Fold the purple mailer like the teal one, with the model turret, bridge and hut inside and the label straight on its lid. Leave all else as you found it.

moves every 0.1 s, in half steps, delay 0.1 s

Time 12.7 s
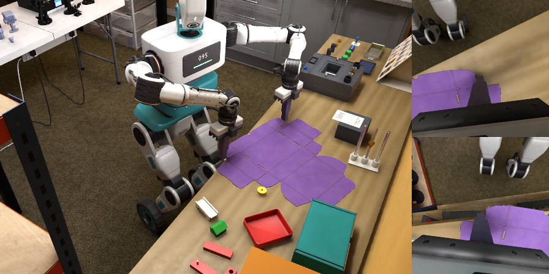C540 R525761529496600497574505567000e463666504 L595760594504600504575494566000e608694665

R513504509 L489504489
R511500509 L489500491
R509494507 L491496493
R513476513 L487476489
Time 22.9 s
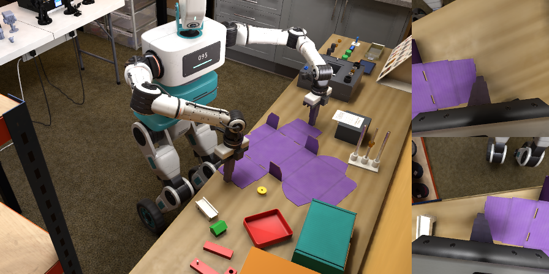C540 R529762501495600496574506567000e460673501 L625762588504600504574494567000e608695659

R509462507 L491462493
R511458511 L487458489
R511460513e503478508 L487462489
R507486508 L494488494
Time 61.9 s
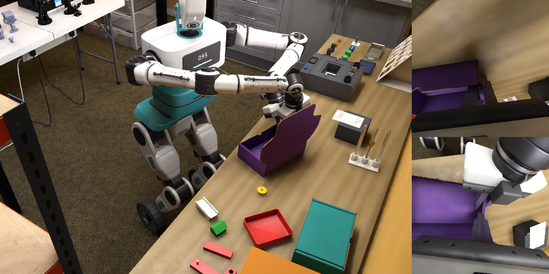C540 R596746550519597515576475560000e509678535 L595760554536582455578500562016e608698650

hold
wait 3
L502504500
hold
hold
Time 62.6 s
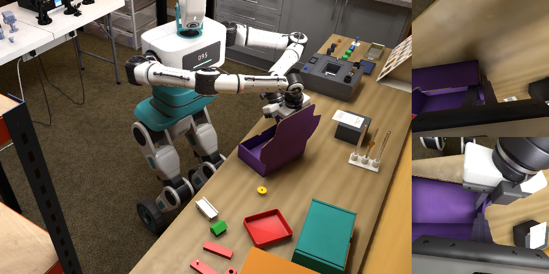C540 R596746550519597515576475560000e509678535 L595760554536582455578500562016e608698650

hold
R485492489496502502500 L496484506500500500509
R466474475494502502500e472462470 L493466513502500502500
R442472454492502503500 L489448517506500506500
R423482444494502502500 L484438521509500507500
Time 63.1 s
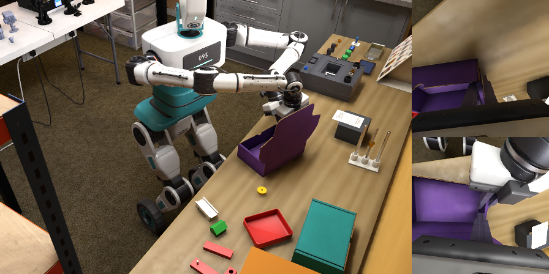C540 R593744548518597513577478560000e506674532 L594757556535583456578500562016e608696651

R415494437496502502500 L482432522511500507500
R413498437496500502500e423472438 L482432524513498509500
R413500439494500504500 L484438523509496509500
R413500439494502504500 L490448525503494508500
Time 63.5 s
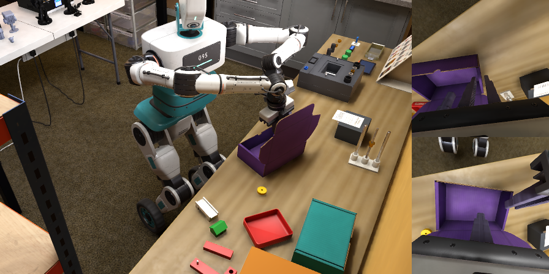C540 R575742535518598509578481560000e490667517 L591742561530588462578500563025e608688651

R415500437494502502500 L502464526499488512500
R415500437494502502500e421484466 L514478525498480520500
R415502439496500504500 L522490522500474524500
R415500439496500504540 L524496520500474524500
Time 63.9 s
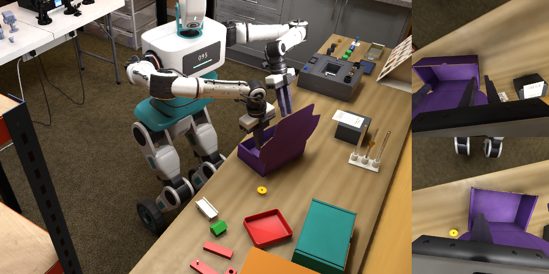C540 R554742520516599503579485559000e467663506 L591733567523591465570509571025e608685657

R416500432494502504540 L524498520500474522500
R420500430492502503540e424498484 L524498520500474522500
R426500424492502503540e431500489 L524498520502474522500
R431500419494502504538e437508491 L524498520502474522500
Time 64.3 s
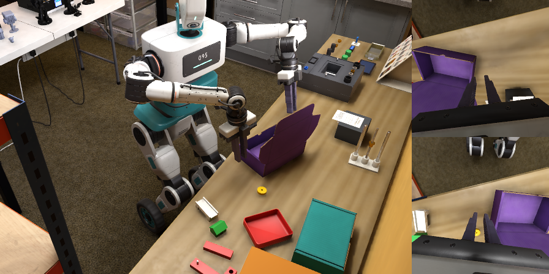C540 R538742507515599500580488559030e454664503 L596732571514594469554519582025e608686662

R435502415494502504500e445510494 L526498520502474522500
R439500413492502503500 L526498520504476522500
R439500413490500503500 L524500520504476522500
R441500412492500503500 L524500520506474522500
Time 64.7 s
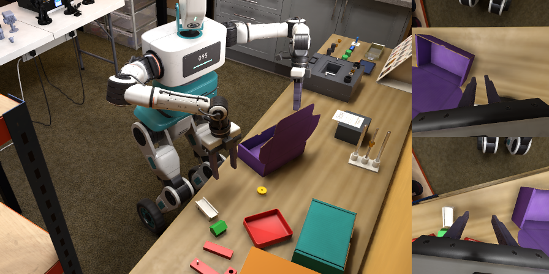C540 R524742489513599495580492559068e441666501 L601732575504596472533525591025e608687666

R443502418492502505500e466508501 L526498520506474520500
R450504426492502505500e474504502 L524498518506476520500
R461508441492502503500 L515500513505484512500
R472516456492502503500
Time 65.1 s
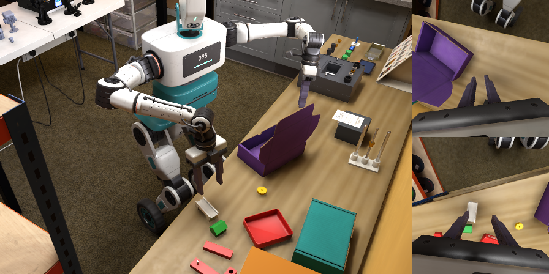C540 R511742471511599489581497559068e433668501 L607731579493597476511525596025e608688668

R486514477 L500500498500500500500
hold
L500500500
hold
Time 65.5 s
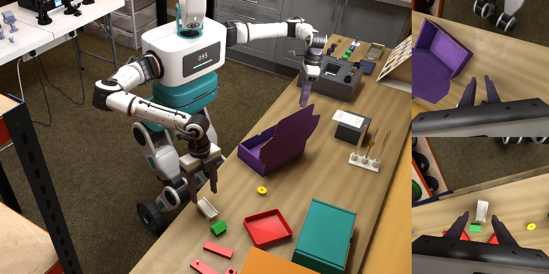C540 R507744465510599486581500558068e431670501 L607732580492597477508524597025e608688667

hold
hold
R500498500
R498498502 L500498500
hold
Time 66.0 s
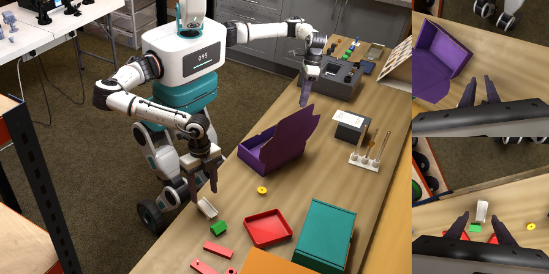C540 R507744465510599486581500558068e431670501 L607732580492597477509524597025e608688667

hold
hold
R506522500
R510542499500498500500
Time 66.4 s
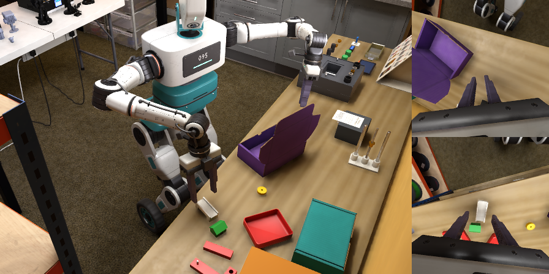C540 R507744465510599486581500558068e431670501 L607731580492597477509524597025e608687667

R510552497
R508548495500498500495
R508544495e514512495
R506538496e510506497
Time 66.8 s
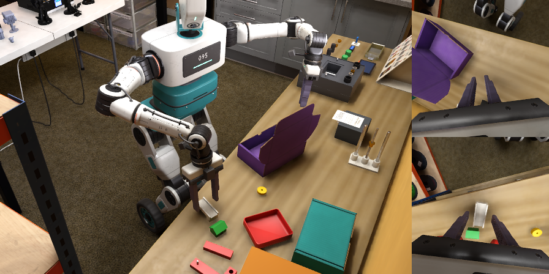C540 R509755465509599486581500559068e433673499 L607731580492597477509524597025e608687667

R504530496
R502522496500500498495
hold
R500502500500500500495
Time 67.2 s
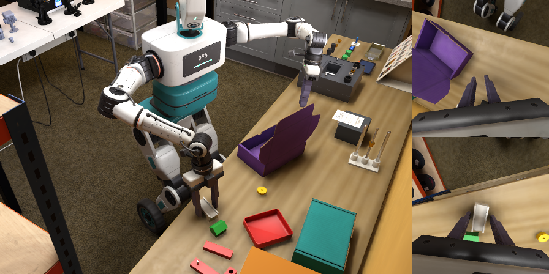C540 R510761464510599486581500559058e435675499 L607731580492597477509524597025e608687667

hold
R500500500500500500495
hold
R500500500500500500495
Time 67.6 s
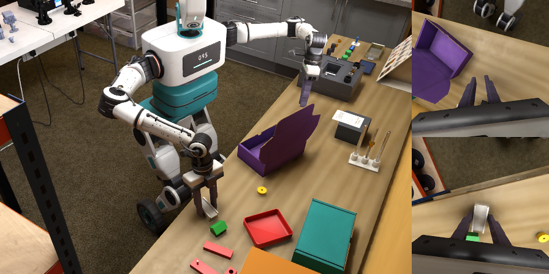C540 R510761464510599486581500559048e435675499 L607731580492597477509524597025e608687667

hold
R500500500500500500495
hold
R500500500500500500495
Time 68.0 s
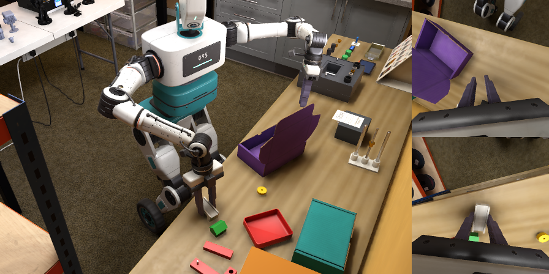C540 R510761464510599486581500559036e435675499 L607731580492597477509524597025e608687668

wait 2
R500470500
R500440500500498500495
R502416504
R507412511500496500500e497464510
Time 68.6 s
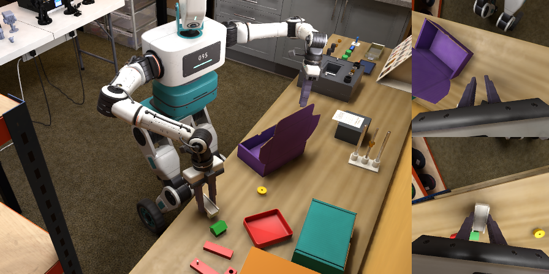C540 R510753464510599486580500560036e434672500 L607731580492597477509524597025e608687667

R521426534500494500500
R535448561500492502500
R544474577500492502500
R549492584500492500500
